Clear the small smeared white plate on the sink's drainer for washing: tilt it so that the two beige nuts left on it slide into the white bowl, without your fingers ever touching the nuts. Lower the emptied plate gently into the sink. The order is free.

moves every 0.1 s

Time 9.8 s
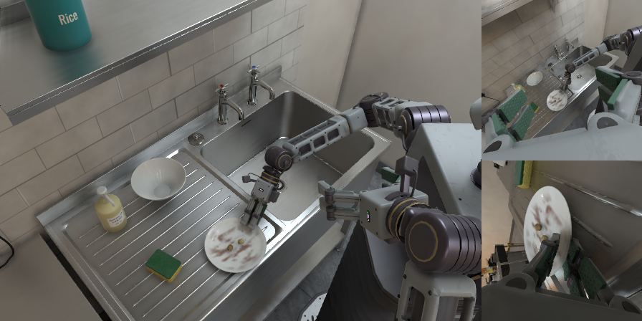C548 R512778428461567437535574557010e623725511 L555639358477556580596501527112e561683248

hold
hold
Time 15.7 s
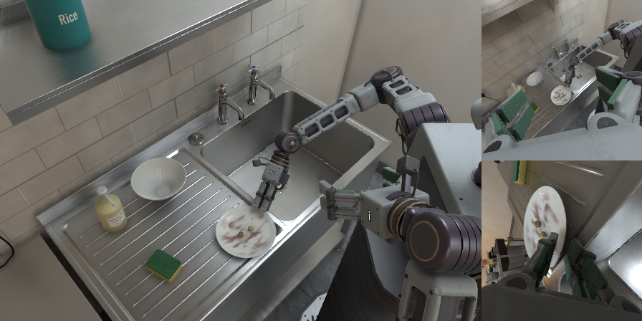C548 R523776445464567435533574558026e630705521 L555638359477556580596501527112e561683248

hold
hold
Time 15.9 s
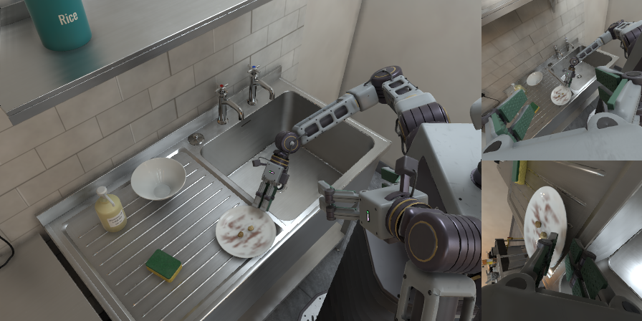C548 R522776445464567435533574558026e630705521 L554639359477556580596501527112e561683248

hold
hold
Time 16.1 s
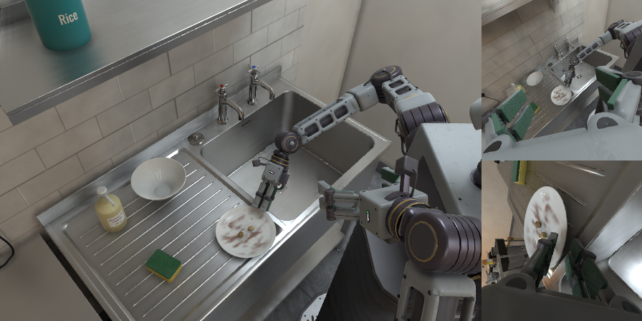C548 R522776445464567435533574558026e630705521 L555639359477556580596501527112e561683248

R498499494
R495500488
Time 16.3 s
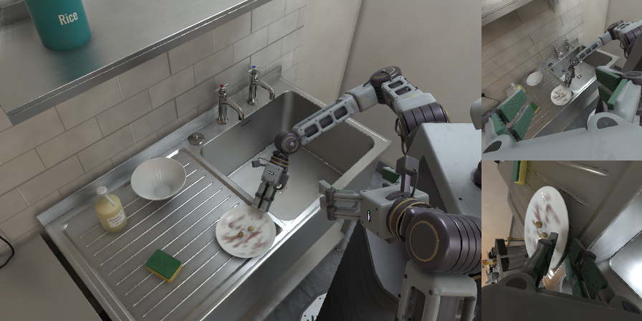C548 R521776443464567435533574558026e629706521 L555638359477556580596501527112e561683248

R494501487
R495502488
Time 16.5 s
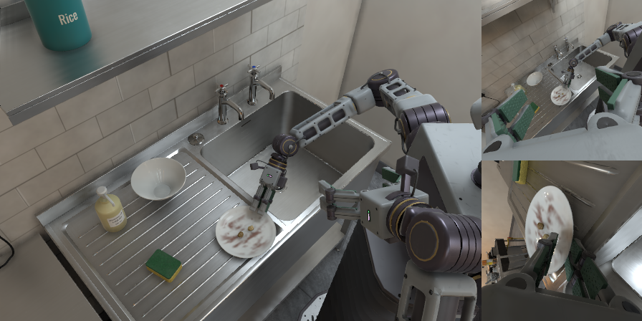C548 R520777441464567435533574558025e628708520 L555638359477556580596501527112e561683248

R496501491
R498499494500500501474
